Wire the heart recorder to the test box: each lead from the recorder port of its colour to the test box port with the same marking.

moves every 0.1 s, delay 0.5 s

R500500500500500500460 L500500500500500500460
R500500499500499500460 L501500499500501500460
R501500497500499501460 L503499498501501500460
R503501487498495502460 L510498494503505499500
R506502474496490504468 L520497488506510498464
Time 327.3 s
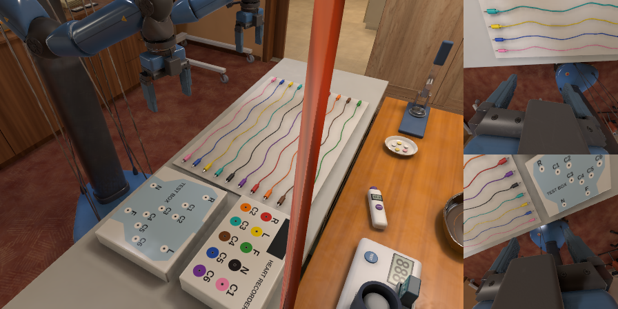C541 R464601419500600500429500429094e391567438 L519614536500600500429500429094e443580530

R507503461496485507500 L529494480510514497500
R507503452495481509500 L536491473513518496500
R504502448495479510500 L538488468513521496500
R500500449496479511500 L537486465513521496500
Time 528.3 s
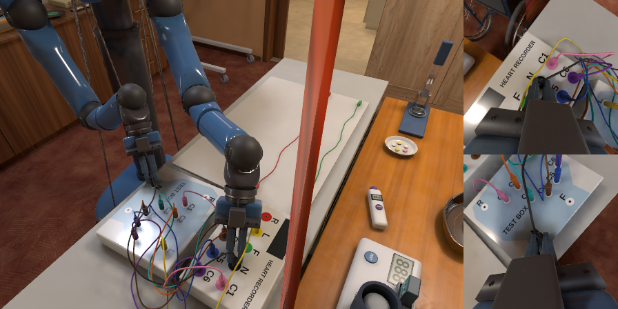C541 R447652399519582446406500466012e383647473 L505650337492582443401500514012e479616443

hold
L500499501
hold
hold
hold
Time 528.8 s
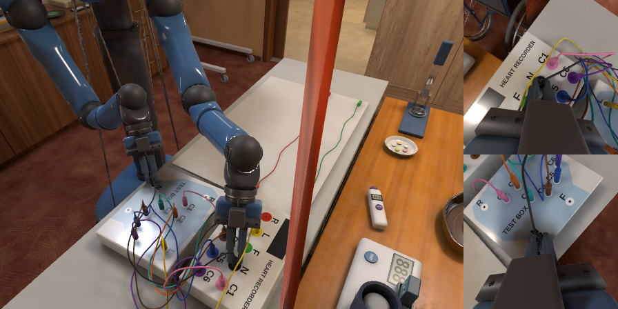C541 R447652399519582447406500466012e383646472 L505650337491582443401499514012e479615443

R500499501500500500510 L500499501500500500510
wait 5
L499500500
R499497501 L500497501
R499491503499500499500 L500492503
R498482507 L501483508
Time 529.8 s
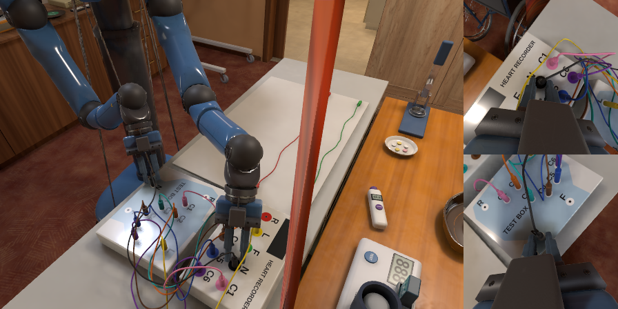C541 R447652399519582446406500466022e383646472 L505650337491582443401499514022e480615443

R497474509500500500521 L501474511500501499521
R497468506499498502500 L501468512500503497500
R497466497498494504500 L499467509501505494500
R499467480496489507500 L496470502503510489500
R500469464495485509500 L493474496505515485500
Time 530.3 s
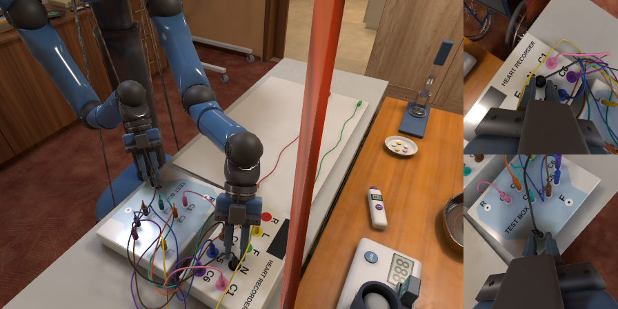C541 R447647401520582446406500466022e384646473 L505644339492582443401500514022e480616444

R499469454494482511500 L492477494505518482500
R497467451493481512500 L491476493505519481500
R494466451493481512500 L491475494506519481500
R491464452492481512500 L490473496507519482500
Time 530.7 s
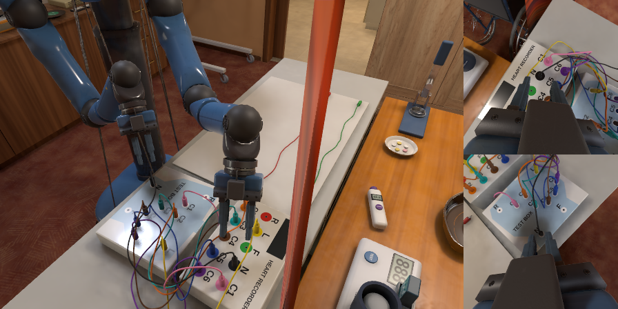C541 R446632396520581445411491455022e389640467 L504631342496584446404512526043e479614442

R488463453491481512500 L490472497507519482500
R484462454491481512500 L489471497507519483500
R481461455492482512500 L489471498508518483500
R479462459492483512500 L490471500507517484500
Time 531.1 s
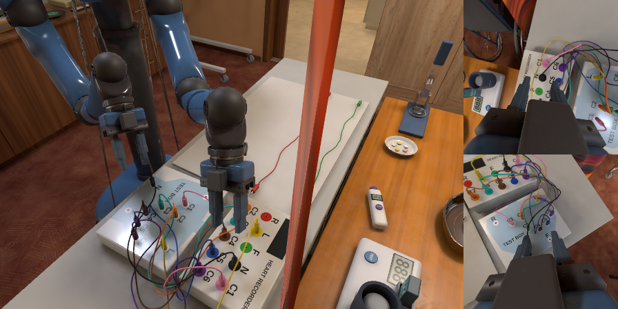C541 R444618375522579443431471434043e392627453 L500620339506588454423533554043e475604436

R479465465492485511500 L490473501507516486500
R483471472493488509500 L492478501506513489500
R490482484496493506500 L495486501504507494500
R495491493498497503500 L499494501501503497500
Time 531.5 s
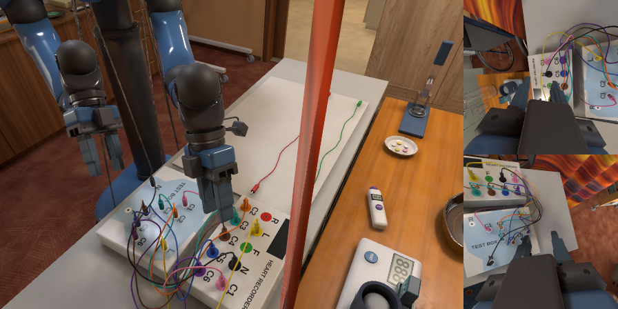C541 R437601354524576440459452423043e390612439 L496607338517590460452543577043e470592431

R499497498 L500499500500501499500
hold
L500499500
hold
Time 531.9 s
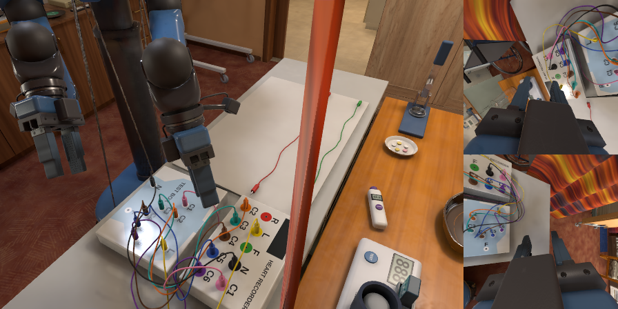C541 R431591344524575438477442422043e386601431 L493600338523590464470542586043e466584429

hold
hold
B500501503
B500502510
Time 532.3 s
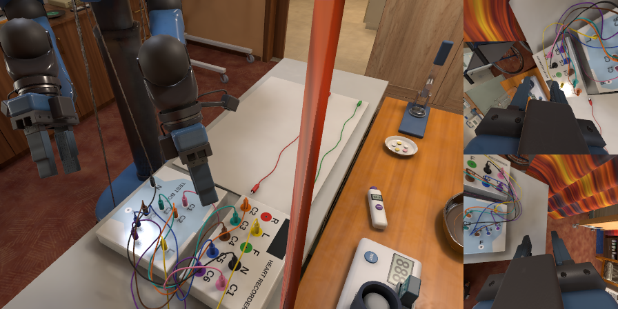C541 R430590344524574437478442422043e386601431 L493599338524590464471542586043e466584429

B501505521
B502508531
B502510540
B502512549
B503514557
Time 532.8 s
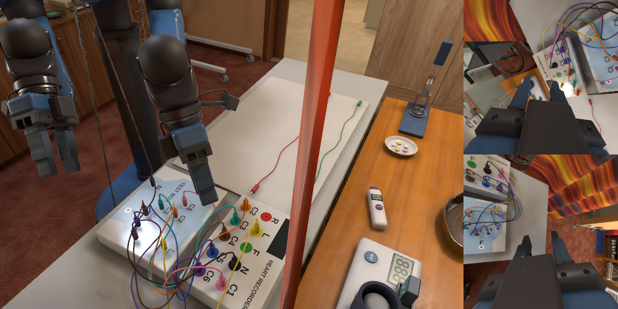C541 R432590344525574438478442422043e388601431 L494599339524590464471542586043e467584430

B503516563
B503517569
B503518574
B503518577
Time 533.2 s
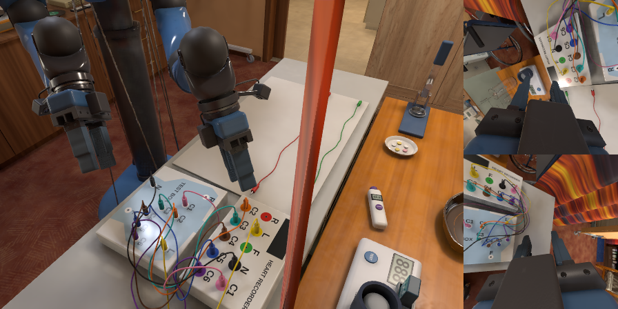C541 R455590349531574441486442420043e404601431 L517599350528590467462542582043e483584439

B503519578
B503519578
B503519577
B503518575
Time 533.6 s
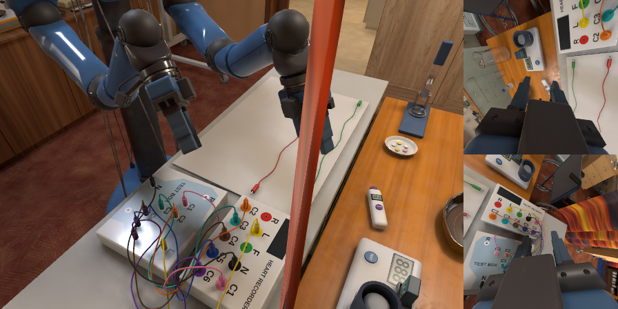C541 R503590368544574449505442419043e432601435 L564599384535590474444542571043e508584460

B503517571
B503516566
B503514560
B503513553
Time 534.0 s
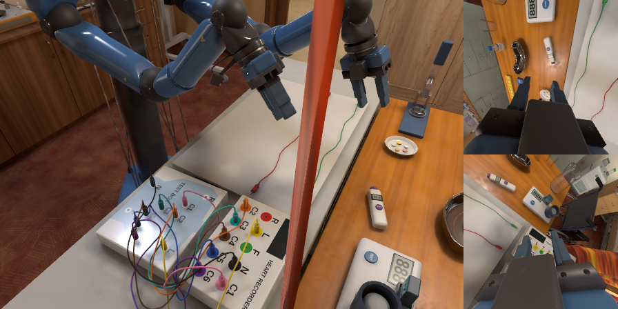C541 R548590399555574461524442423043e463601447 L603599429540590483428542556043e530584489

B502511544
B502509535
B502506526
B501503516
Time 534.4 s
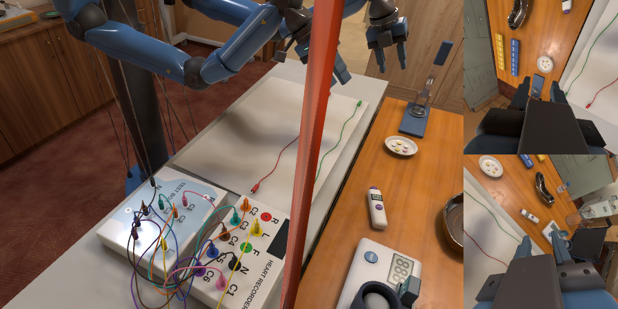C541 R579590434561574473540441429043e486601463 L627599474542590491419542540043e543584518

hold
hold
hold
hold
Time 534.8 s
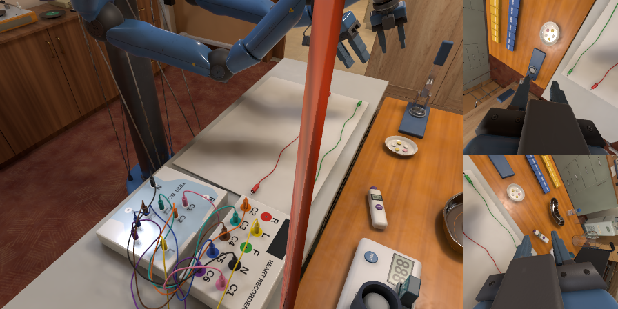C541 R593590455564574480548441434043e497601474 L636599501543590496415542530043e548584535

hold
hold
hold
hold
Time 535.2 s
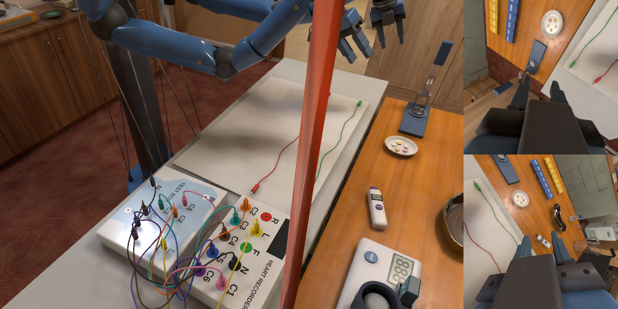C541 R594590456564574481548441435043e498601475 L636599503543590497414542530043e548584536

hold
R499501498 L500501500
R499505495498500501500 L500504501501500500500
R497514485495501504500 L500512502504501499500
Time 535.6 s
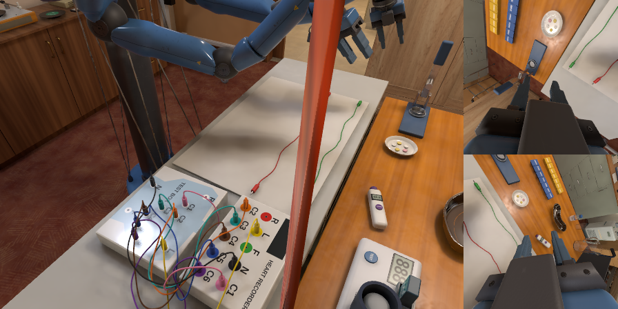C541 R594590457564574481548441435043e498601475 L636599503543590497414542529043e548584537

R495523474492502507500 L500519502507501499500
R491532463489502510500 L500527502510502499500
R488537458487502512500 L500531503511502498500
R485538456486502513500 L499533505512503498500
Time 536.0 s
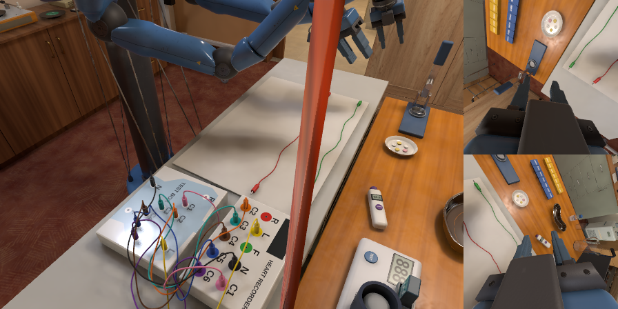C541 R594591456564574481548441435043e498601474 L636600503543590497414542530043e548585536

R482538456486502514500 L498532505513503498500
R480537457486501515500 L497531505513503497500
R477536457486501516500 L497530506513504497500
R474535459487500517500 L496530506514505498500
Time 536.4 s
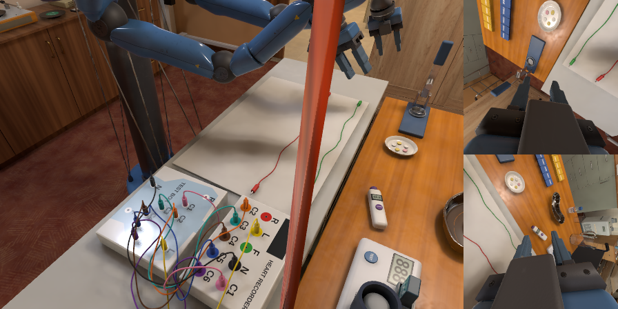C541 R590604441552578466555439443043e496605471 L636611504545589508416539537043e546591534

R472535459488500518500 L495529506514505498500
R470534460488499519500 L494529505515505498500
R468532462488498520500 L493528505515505498500
R466531463488498521500 L493527505515506498500
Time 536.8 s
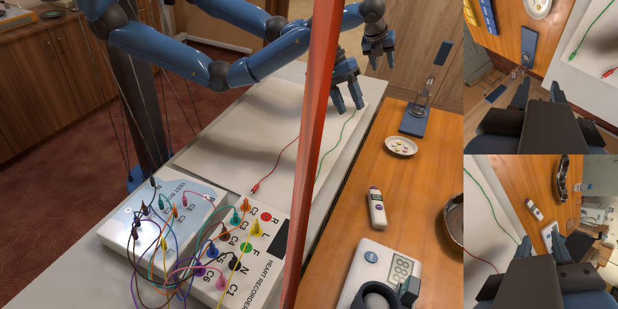C541 R582621421533579449568442455043e493611467 L636625507549584523420534549043e542601532

R464530464489498522500 L492526506516507498500
R463529466490498523500 L491526505516507499500
R463527468491498522500 L492524505516507499500
R467523473493498520500 L492520503514507499500
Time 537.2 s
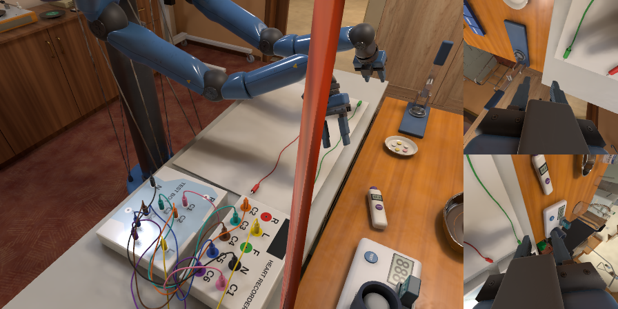C541 R570635406514576437582455465043e488617463 L634637509553577535424525561043e536610531

R474516479494498517500 L493515502511506499500
R484509489497498510500 L496509502507503499500
R492504496499499504500 L498504501
R497501499499500502500 L499501501501500500500
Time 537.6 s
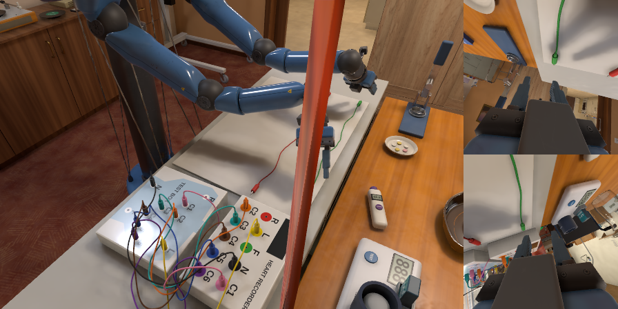C541 R554648390492566425594481473043e484622459 L630649511559566547432510572043e530619531

hold
hold
R500499500
hold
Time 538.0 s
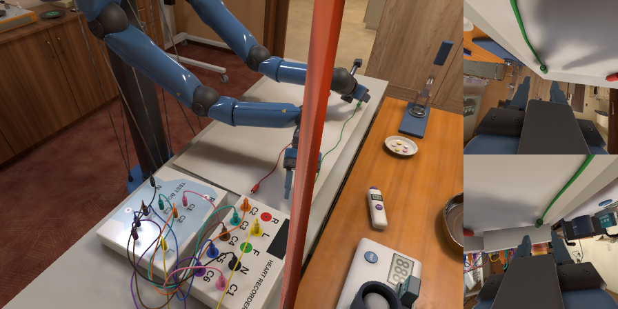C541 R544655382481558421597499477043e481625458 L628655512564557551437500578043e527623531

hold
hold
R501501500500500499488 L500501500500500500488
R502502501 L501503501
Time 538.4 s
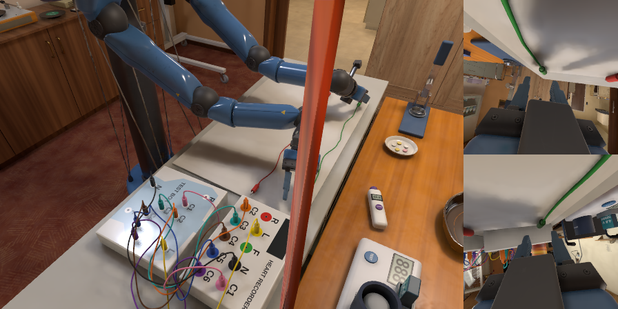C541 R544655382481557420597500476043e481625458 L628655512564557552437500578043e527623531

R504506501500501500500 L503506502
R505509501 L504509503
R504510501 L503511502499500500500
R501510501 L501511501
R500507500 L499507500
R500504500 L499503500
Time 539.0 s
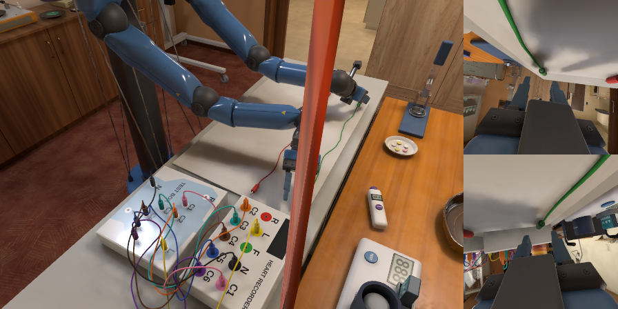C541 R545657382480557420597500476034e482624458 L629657513564557552437499578031e528622531

hold
hold
R500500500500501500469 L500501500500500500469
hold
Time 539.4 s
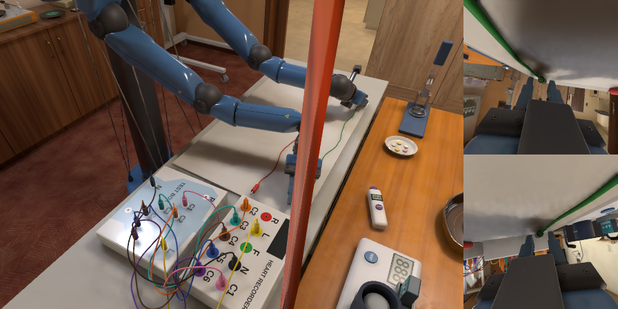C541 R546661382480557420597500476031e483622458 L629661513564558551437500578031e528622531

hold
hold
hold
hold
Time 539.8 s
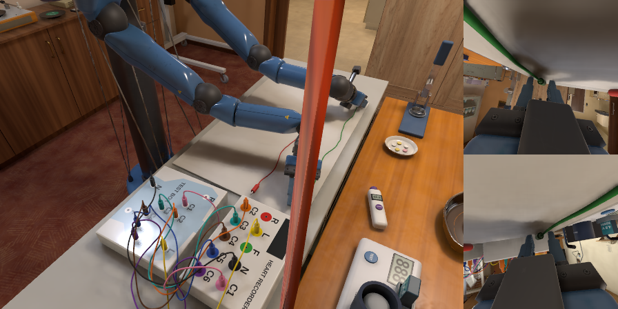C541 R546661382479557421597500475031e484621457 L629661513564557551437500578031e528622531

hold
hold
R500499501 L500499500
R501495502 L499495499
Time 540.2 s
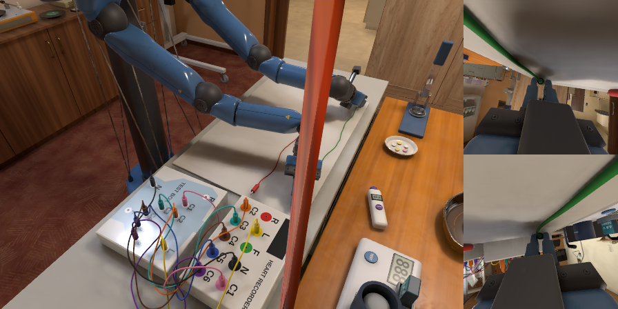C541 R546661382479557421597500475012e484621457 L629661513564557551437500578012e528622531

R503484505 L497485495
R505474508500500498500 L495475491499500499500
R507471511501502496500 L495470488497499498500
R508471513501504492500 L497472487493497497500
R510477512502507486500 L503479486487494495500
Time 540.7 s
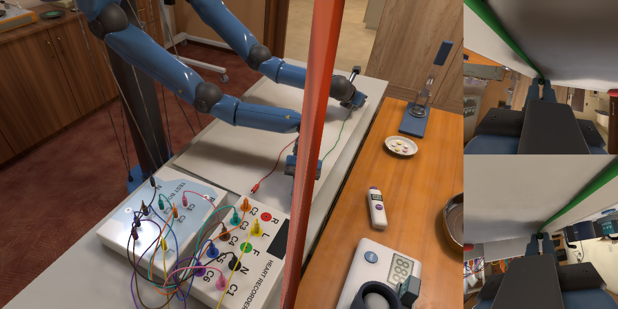C541 R546660383479557421597500475012e484621458 L629660513564558551437500578012e528622531

R511486511503510480500 L508486485481491493500
R511489511504512477500 L510490484478490493500
R512489512504512477500 L510490484477490493500
R512488513505513477500 L509489484477489493500
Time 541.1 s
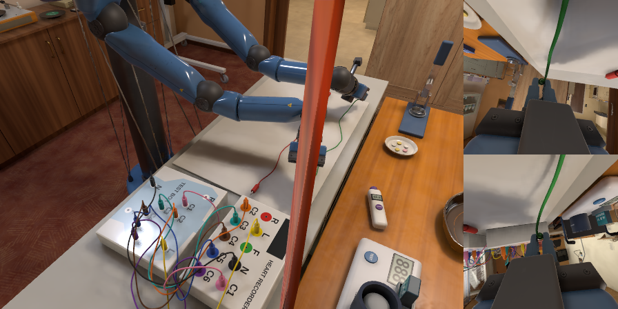C541 R549648387481559422596493472012e485620459 L627649508564559549436506576012e528621529

R511487514506513477500 L509488484476488493500
R511487514506513478500 L509487484476488494500
R511488514506513479500 L508487483476488495500
R512486514507513479500 L507487483476488495500
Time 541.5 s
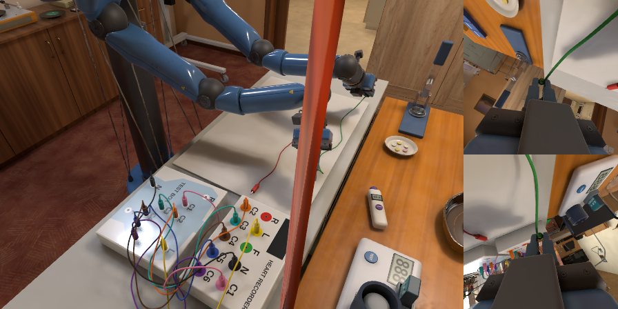C541 R555642393491569428580463453012e486619460 L632643500564567537427539556012e531614527

R512485514508513479500 L508485484477488496500
R511485515508513480500 L507484485477487497500
R510484516509513480500 L507483484476487497500
R510483516509513481500 L506483484476487498500
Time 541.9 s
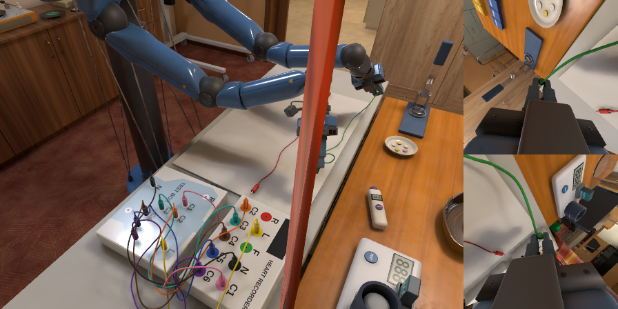C541 R560637399502577436553445435012e487617460 L635638492565573524424560523012e534608526

R510483516510513482500 L506482484477486499500
R509483517510512482500 L505481485477486500500
R509482517511512483500 L505481485477487500500
R508482517511512484500 L505480485476487501500
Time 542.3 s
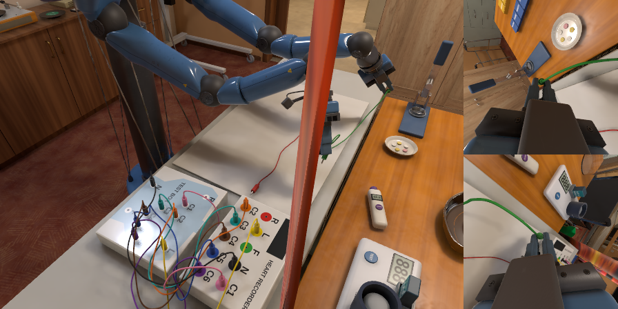C541 R565630406515582445520443420012e488616460 L639631485565576510426565485012e537602526

R508481518512512484500 L504478486476486502500
R507481519512511484500 L504478486477486502500
R506480518512511485500 L504478486477486503500
R505480518513511486500 L503477486477487504500
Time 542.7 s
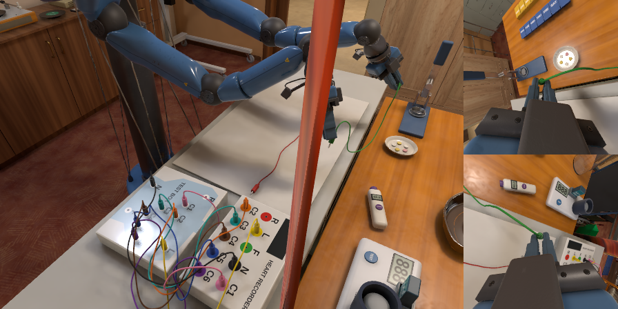C541 R569623413526584453493453412012e489615461 L641624479564577498432556452012e539595526

R505479519513510487500 L502476487478487504500
R504482517512509489500 L502478489480488504500
R502485514510507491500 L502482491483491503500
R501490508506504494500 L501489494489494502500
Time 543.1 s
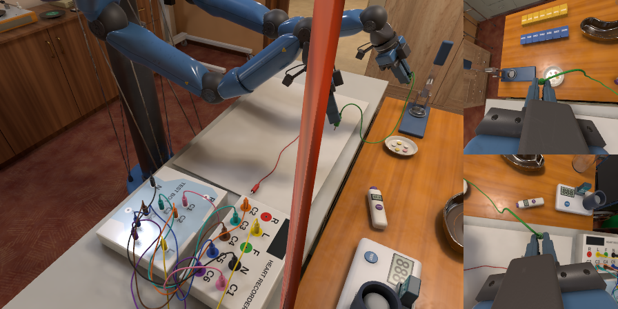C541 R573614421540584463465477409012e489614461 L643613472563576483446527420012e542587526

R501496504503502497500 L500495498495497501500
L500498499
hold
hold
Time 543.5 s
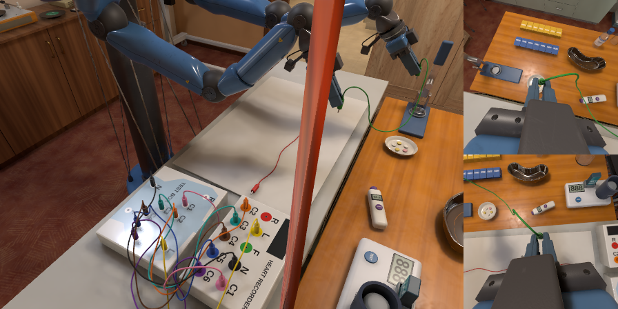C541 R574606428549582472452498412012e490613461 L644604467563573472459500409012e543582527

hold
B500500499
B499499492
B498498482
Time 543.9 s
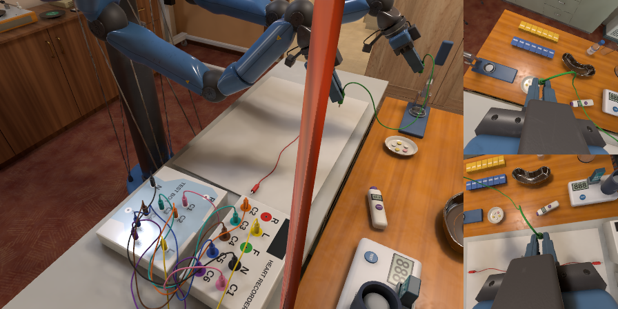C541 R575606429550582473451501413012e490613461 L644604467562573471461497408012e543582527

B497497471
B496495461
B495494451
B494493444
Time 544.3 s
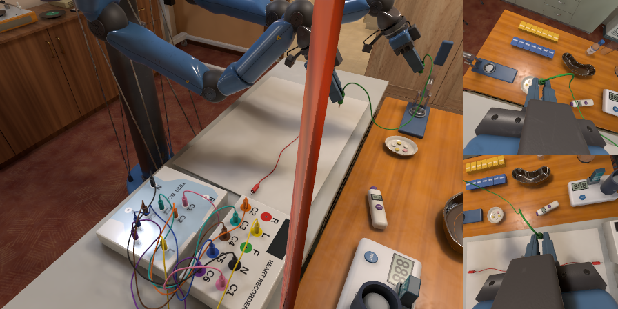C541 R573606427550582471450500414012e489613461 L643604464562573470459497409012e543582526

B493493437
B493492431
B492492427
B492491424
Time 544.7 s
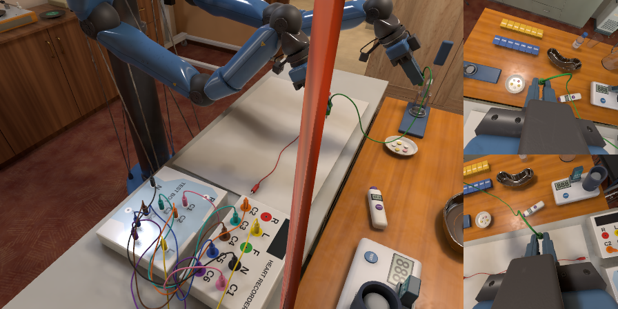C541 R557606410546582466441500419012e477613453 L631604439558573463449497414012e538582511

B491491422
B492491422
B492492425
B492492428
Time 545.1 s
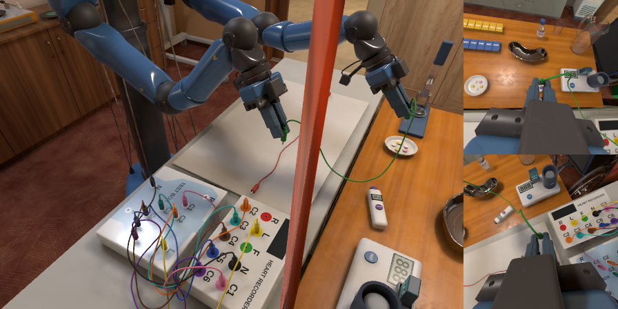C541 R517606381537582456423501436012e453613442 L595604392548573451431497428012e524582487

B492492432
B493493437
B495494444
B496495453
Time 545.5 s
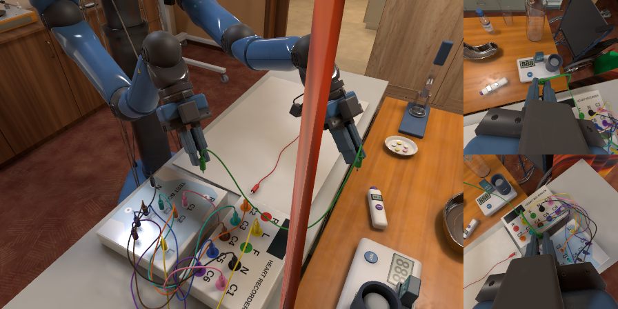C541 R476606363527582450412501453012e423613437 L555604358537573442417498444012e503582463

B496496463
B497497473
B498498483
hold
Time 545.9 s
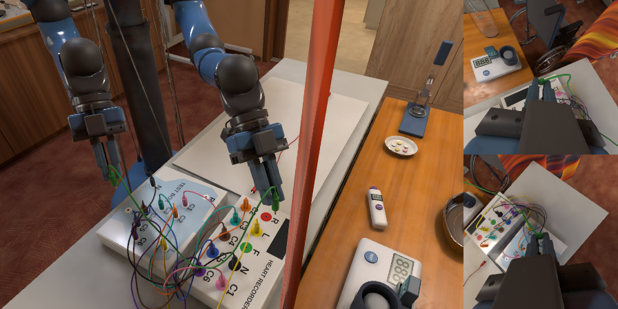C541 R432606355516582445404501473012e398613438 L508604333524572435407498463012e482582448

hold
hold
hold
hold
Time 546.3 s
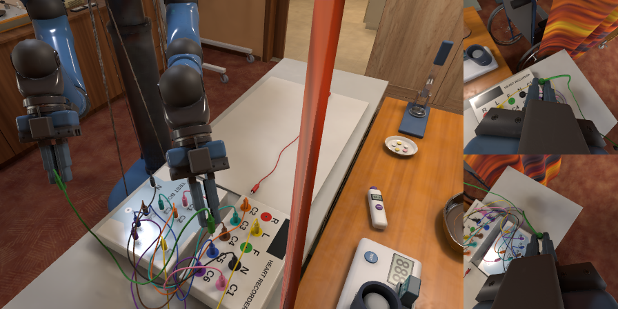C541 R417606355512582444402501480012e387613440 L491604327519572434405498470012e472582442

hold
hold
R501502501 L501502501
R502507501 L502506501501500500500
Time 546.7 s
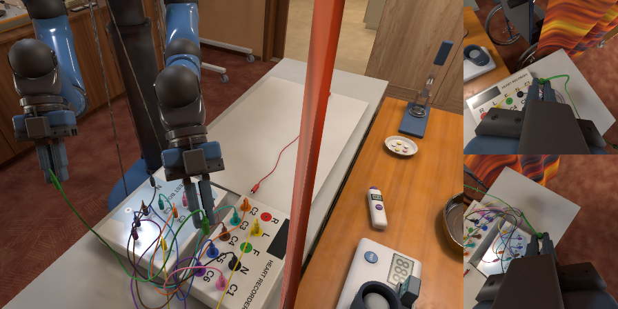C541 R418606354512582444402501480012e388613440 L492604327519573434405497470012e472582442

R506518503 L504518503502499501500
R509530505500499500500 L506529507504498501500
R513536510 L510535511505498501500
R517534517 L514533515505498500500
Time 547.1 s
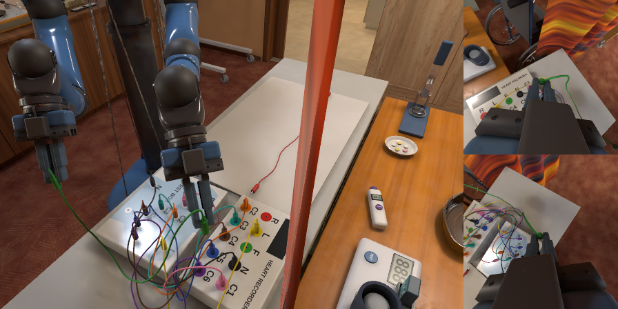C541 R418606355512582444402501480012e387613440 L492604327519572434405497470012e472582442

R521525526500500501500 L518525522505499500500
R522516532 L521515527504499501500
R521510535 L521510531503499501500
R518510533 L518510531503500500500
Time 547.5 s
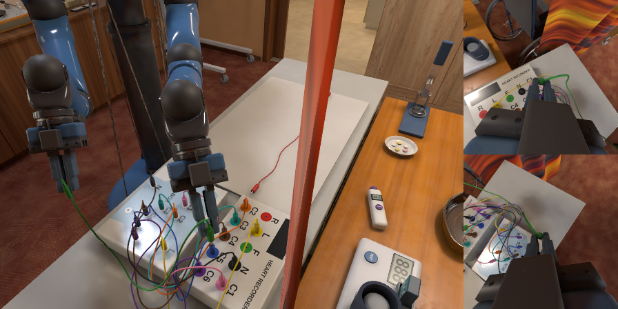C541 R423620358512582444402501479012e388621445 L496617330520577439405498467012e473587443

R513513525 L513514525503500500500
R509517517 L508517517
R504519509 L504519508501500500500
R501518503 L502518503
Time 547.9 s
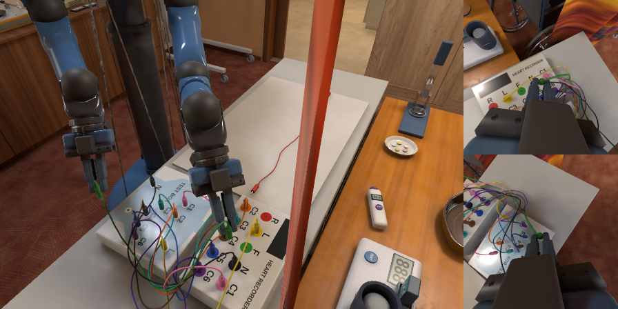C541 R431627370512582444402500479012e392630455 L504624341520580443406499466012e477603448

R500511500 L500511501
R500505500 L500505500
hold
hold
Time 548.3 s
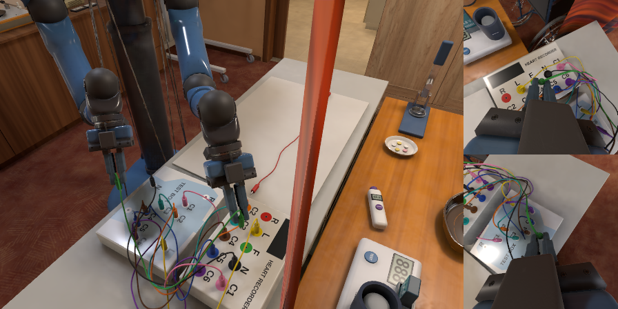C541 R435635378512582444402500479012e392636461 L508632349520582446406500466012e479613453

hold
hold
hold
R500502500 L499501500
